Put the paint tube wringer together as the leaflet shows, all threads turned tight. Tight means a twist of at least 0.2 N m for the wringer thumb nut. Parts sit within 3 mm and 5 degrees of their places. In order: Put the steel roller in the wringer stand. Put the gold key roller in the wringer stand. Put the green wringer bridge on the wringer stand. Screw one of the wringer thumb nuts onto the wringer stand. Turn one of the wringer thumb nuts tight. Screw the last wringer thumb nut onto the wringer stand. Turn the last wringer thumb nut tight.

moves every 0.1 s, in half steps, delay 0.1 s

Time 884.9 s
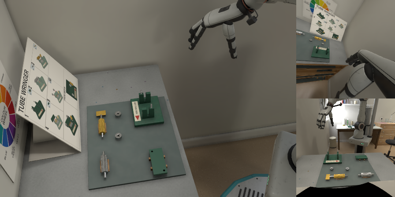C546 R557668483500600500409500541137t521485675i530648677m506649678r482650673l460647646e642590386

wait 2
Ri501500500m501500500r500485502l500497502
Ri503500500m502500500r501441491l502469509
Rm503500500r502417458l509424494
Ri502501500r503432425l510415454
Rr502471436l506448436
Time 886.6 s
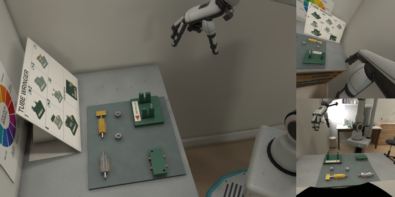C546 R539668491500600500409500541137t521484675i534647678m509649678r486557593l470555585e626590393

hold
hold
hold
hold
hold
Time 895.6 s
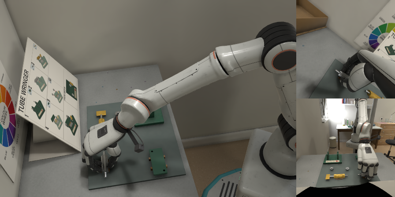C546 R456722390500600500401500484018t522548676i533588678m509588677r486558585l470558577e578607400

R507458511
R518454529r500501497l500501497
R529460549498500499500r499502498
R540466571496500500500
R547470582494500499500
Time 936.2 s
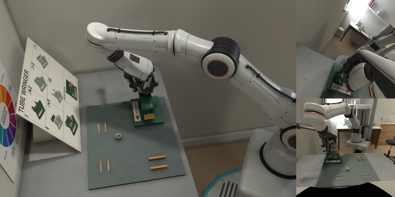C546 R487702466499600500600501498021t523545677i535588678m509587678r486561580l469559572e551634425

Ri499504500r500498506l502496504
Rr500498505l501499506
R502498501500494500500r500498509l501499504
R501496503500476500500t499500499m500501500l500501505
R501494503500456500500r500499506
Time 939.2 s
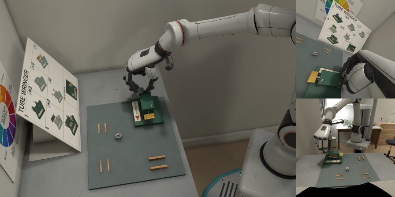C546 R488702466500600501401500514031t521541677i534592678m509592678r486557594l469555584e602599411

R501498503499448502500
R502500501497440501500
R502500501497430498500
R502498504498420499500
R502498504498414499500
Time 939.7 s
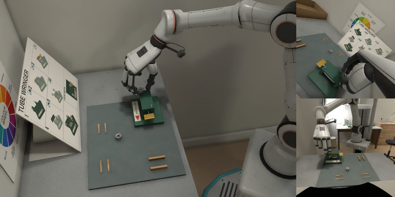C546 R488702466500600502410500457031t521541677i534592678m509592678r486557594l469555584e593603420

R501500505497410498500
R500500504495410497500
R499500502495418497500
R500500500498440496500
R500502500498462496500t500504500i500497500m500496500
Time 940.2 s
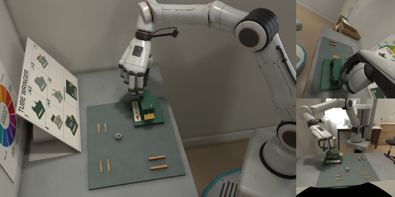C546 R488702467498600501468500405031t521541677i534592678m509592678r486557594l469555584e575617435

R503500499499482497500t500505500i500491500m500491500
Rt500505500i500491500m500495500
R503498499499500497500t500505500i500495500m499500500
Rt500505500i500501500m500501499
Rt501507498i499496499m500494498r500500499l501500499
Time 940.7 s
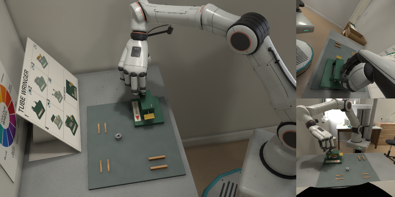C546 R488702467499600500480500402019t521546677i534585678m509588678r486557594l469555584e570621437

Rt502517494i498490497m500488496r500500496l501501497
Rt503525490i497484495m499484494l501501496
Rt502524491i498486495m499486494r500500496l501501496
R502498501500506500500t502523492i498488496r500500496l501501496
R503498499500522500500r500500496
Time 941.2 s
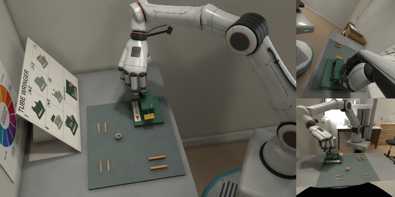C546 R488702467500600500479500402015t522548676i534583678m509586678r486557589l470556580e570622437

R503498499502544501500r500501496l500501497
R504498498502570501500r499501496l500501497
R504498498502586501500
R504498498501592503500m500488495r499501496l500501497
R504498498502592504500l500501497
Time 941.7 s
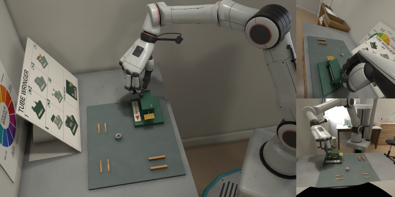C546 R488702466501600500429501429015t521548676i534583678m509586677r486558583l470558575e581612431

R504498498502586504500t502522492r500502498
R504498498503580502500r500502499
R504498498503568502500r500502499
R504498498503556502500
R504498498503550502500
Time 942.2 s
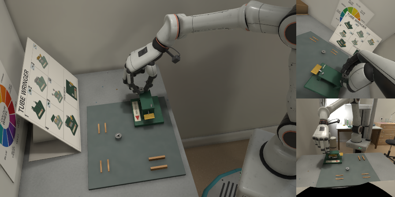C546 R488702466500600499400500495016t521548676i534583678m509587678r486560580l469559572e597601417

R504500498504548500500
R504498498503544499500t503523492m499487495
R504498498502538501500
R504500498503536499500
R504500498503536499500
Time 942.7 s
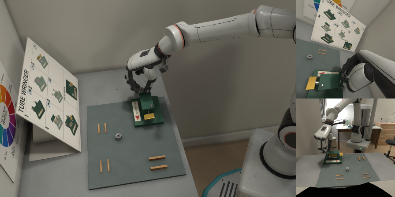C546 R488702466499600499407500536015t521548676i534583678m509587678r486560580l469559572e603599410

R503498499501536498500
R503498499501536498500
R503500499501538498500
R502500497501538498500
R502500497501538498500
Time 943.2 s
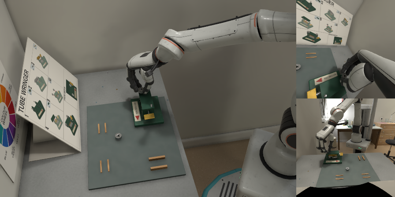C546 R488702466499600499425500566015t521548676i534583678m509587678r486560580l469559572e603599407

R503500499501542498500
R501498498501556498500
R501498498501568498500
R501500498501578498500
R500500500501586498500
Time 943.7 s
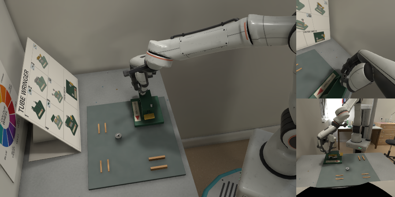C546 R487702466499600499468500595016t522548676i534583678m509587678r486560580l469559572e597600407

R500498500500590496500
R500498500500592496500
R500500500499594497500t502522493r499501499
R500498500499594497500
R502498501499592497500
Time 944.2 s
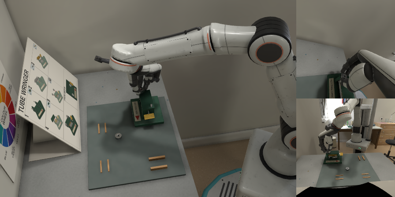C546 R487702466498600501552500586016t522548676i534583678m509586678r485561580l469559572e575609410

R502500501497590498500
R502500501497586498500
R502500501498580499500t502521493m499489495
R502498501497570501500
R500498500497556501500
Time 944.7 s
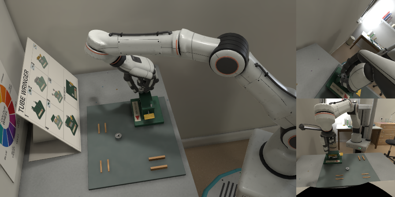C546 R487702466500600501597500522016t521548676i534582678m509586678r485561579l469559572e555627420

R501500498497538501500
R501500498497518501500
Rt502513496i498493497m500492497
Rt501503499i500499499m500498499
Rt500499500i500501500m500501500
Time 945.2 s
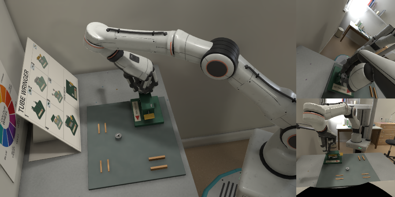C546 R487702467500600500600500498016t520548676i534582678m509587678r485561579l469559572e550635425

Rt500499500i500501500m500501500
Rt500498500i500502500m500502500
Rt500498500i500502500m500502500
Rt501495500i499507500m500505500r500499502l500499502
Ri499508500m500503500r501495505l501496504
Rm500501500r501497508l500497507
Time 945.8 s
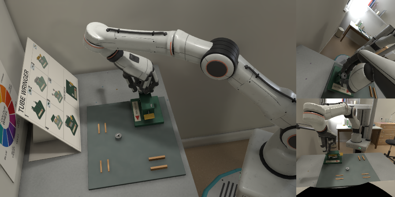C546 R487702466500600500600500498025t520544676i534588678m509591678r485561580l469559573e550635425

R503496499500494500500i500501500r501499505l500499504
R503496499500476500500r500500503l501500503
R503496499500456500500t500500501r500500503l501500502
R504496498500438500500l501500502
R502496497502426501500r500500503l501500502
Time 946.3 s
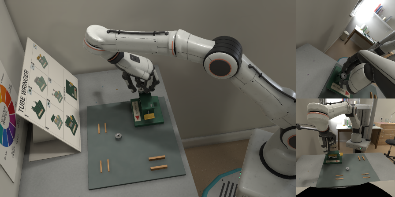C546 R487702466500600499599500516030t521541676i534592678m509592678r486557588l469556580e552631422

R502496497502414501500r499500503l501500502
R504496498502410501500r499500503l500500503
R504494498501408503500r500500503
R504494498501408503500r500500502l500500502
R504496498502408501500
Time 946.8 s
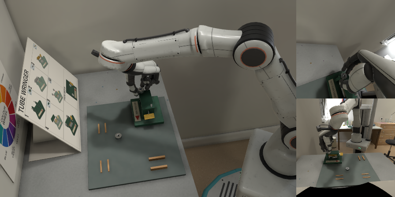C546 R487702466500600499557501582030t521541677i534592678m509592678r486557593l469556584e569613412

R505496499502408501500
R505496499501406503500
R505496499500408504500
R506496501501420503500
R506496501501428503500
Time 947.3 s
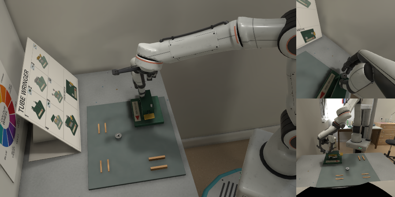C546 R487702465501600499473501596030t521541677i534592678m509592678r486557594l469556584e593601407

R504496500500436504500
R505496503500448504500
R505496503499458502500
R503498502499464502500
R503496502499464502500
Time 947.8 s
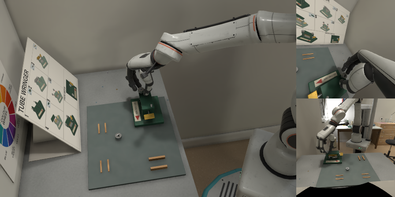C546 R488702465501600500426500567030t521541677i534592678m509592678r486557594l469556584e603599407

R505498503499464502500
R502498504499464502500
R502498504499464502500
R502498504499464502500
R503498502497464501500
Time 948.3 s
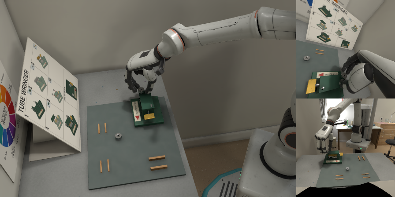C546 R488702466500600501408500538030t521541677i534592678m509592678r486557594l469556584e603599409

R503498502497464501500
R503500502497456501500
R502498501499450502500
R501498503499448502500
R501498503497440501500
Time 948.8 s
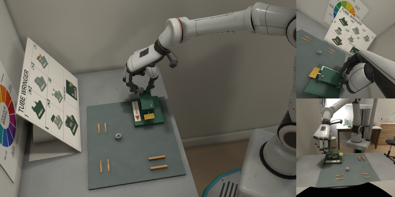C546 R488702466500600501400500499030t521541677i534592678m509592678r486557594l469556584e599600414

R501500503497430498500
R502500504497420498500
R502500504497412498500
R502500504497410498500
R501500503497412498500
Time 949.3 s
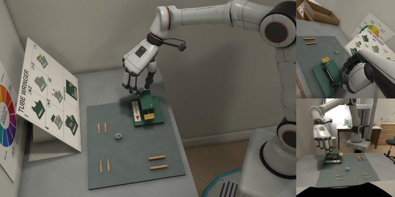C546 R488702466499600502424501435030t521541677i534592678m509592678r486557594l469556584e586608427

R499500502497418498500
R499500502498438496500
R502502501498460496500t500505500i500497500m500495500
R503500499498482496500t500506500i500491500m500494500
Rt500506499i500491500m500494499
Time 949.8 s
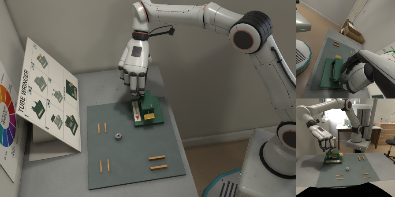C546 R488702467498600501478500402028t521542677i534592678m509591678r486557594l469556584e571620437

Rt500505500i500495500m500494500
R502500501t501507498i499498499m500496498r500500499
Rt502519494i498493497m500492496r500500496l501501497
Rt503523492i498490496m500490495l501501496
Rt502517494i499492497m500492496r500500496
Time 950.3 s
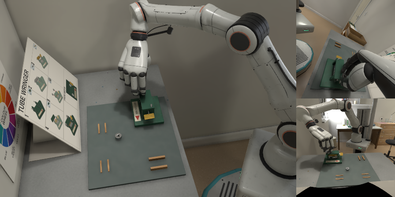C546 R488702467499600500480500402017t521548676i534585678m509586678r486557593l470556584e570622438

Rr500500496l501501496
R503498499500506500500m499491496r500500496
R503498499500522500500t502518494i498491497m499490496r500501496l501501497
R504498498500544500500t502519494r500501496l500501497
R504498498502568501500t502522493i498490497m500489496r500501496l500501497
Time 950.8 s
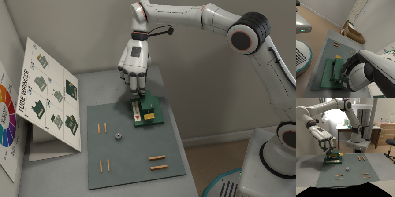C546 R488702467500600500473500404016t521549676i534585677m508586677r486557586l470557578e572620437

R504498498502586501500t503525491i497488496m500488495r500501496l500501497
R504498498501594503500t503528490i497487495m500486494l500501497
R504498498502592504500m499486494r499502498
R505498496502586504500r499502498
R502498497503578502500
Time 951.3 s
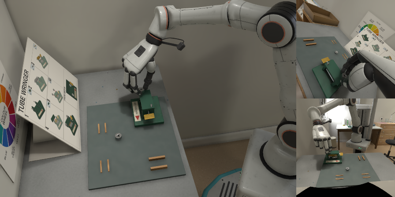C546 R488702466501600499413501450015t521549676i534585677m509586677r486559581l469559573e589606425

R502498497503568502500
R502498497503554502500
R502498497503550502500
R503498499503548502500
R503498499502542501500
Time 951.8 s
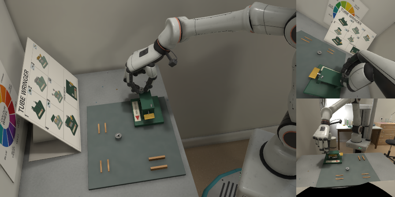C546 R488702466500600499400500509015t521549676i534585677m508586677r486560580l469559572e600600413

R501498498503538499500t502526491r500501499
R501498498503536499500
R501498498503536499500
R501498498503536499500
R501498498502536501500
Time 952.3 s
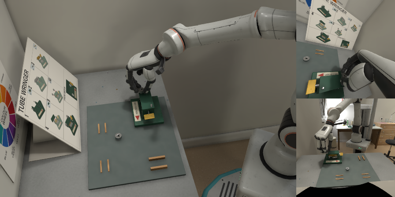C546 R488702466500600500411500545015t521550676i534585677m508586677r486561579l469559572e603599409

R501498498500536500500
R501498498501538498500
R501498498501540498500
R500498500500542500500t502525491i498487496m500487495
R500498500500554500500
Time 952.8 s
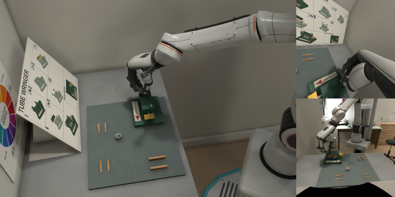C546 R488702465499600500432500573015t521550676i534585677m508586677r486561579l469559572e602599407

R500498500501566498500
R500498500501578498500
R500498500501586498500t502523492i497489496m500488495
R499498502499592497500
R499498502499594497500t502522492
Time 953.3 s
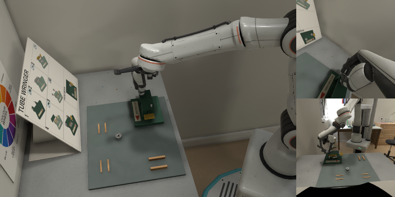C546 R487702466498600500490500600015t521549676i534585678m509586678r486561579l469559572e590602407

R499498502499592497500
R499498502499594497500m499489495
R502498501498592496500
R502498501497590498500
R502500501497588498500
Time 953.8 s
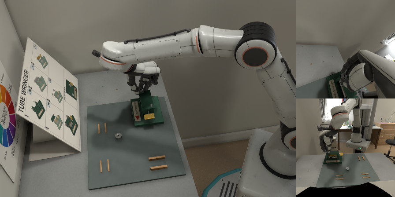C546 R487702466499600501570500571015t520549676i533584677m508586678r486561579l469559572e566616413

R502498501496582500500
R502498501497574501500
R503498499497558501500
R503498499497540501500
R501498498497520501500t503524492m500488495
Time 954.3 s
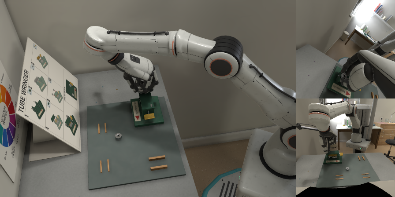C546 R487702467500600502600500507015t520549676i533584677m508586678r486561579l469559572e552632423

Rt502517495i499492498m500491497
R501498498497500501500t501505499i500498499m500497499
Rt500499500i499500500m500500499
Rt500498500i499501500m500501500
Rt500498500i500501500m500501500
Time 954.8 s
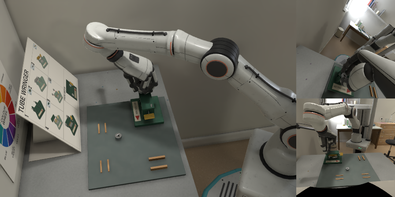C546 R487702467500600500600500498018t520548676i534586678m508588678r486561579l469559572e550635425

Rt500498500i500502500m500502500
Rt500495500i500504499m500504499r500499502l500499502
Ri500505499m500505499r500499505l500498505
Rt501496500i500504500m500502500r500498505l501496506
R504498500500496500500i500501500r500498509l501498507
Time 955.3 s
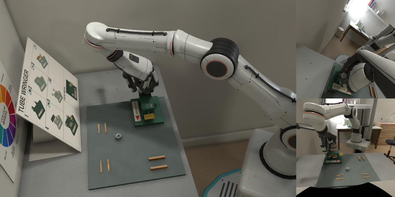C546 R486702466499600500600501498028t520543676i534591677m508592677r486560582l469558575e550635425

R504498500500478500500i500500501r500500506l500500505
R504496498500458500500r500501505l500501504
R504496498500440500500r500500503
R503496499500426500500l501500502
R503496499502416501500r500499502l501499501
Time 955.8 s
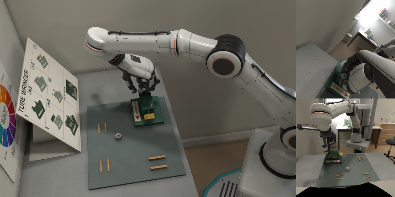C546 R487702466500600499596500527030t521541676i534593678m508593678r486559591l469557583e554628421

R502496497502410501500r500499502l501499501
R503496495502406501500
R504496498501406503500
R505496499501408503500
R505494499501408503500
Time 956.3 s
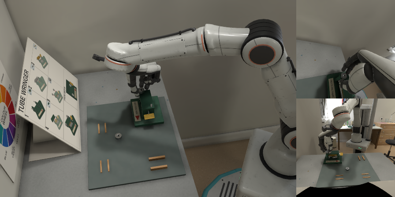C546 R487702466500600499543501590030t521541676i534593678m508593678r486557594l470556584e574610411

R505496499501408503500
R505496499501410503500
R505496499501416503500
R507496500501426503500
R506496501500434504500
